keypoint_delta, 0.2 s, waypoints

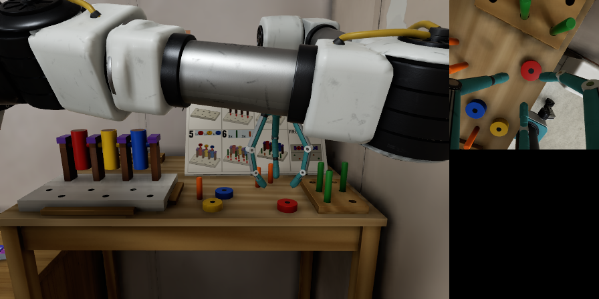R 113 221 613, 3 100 0, -8 0 -100, 57, tips 0 -35 199, 30 17 200, -31 17 200. Camera 287, 0 24 97, 100 1 0

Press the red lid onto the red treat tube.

R523516493493501496493501505t500500500i500500500m500500500
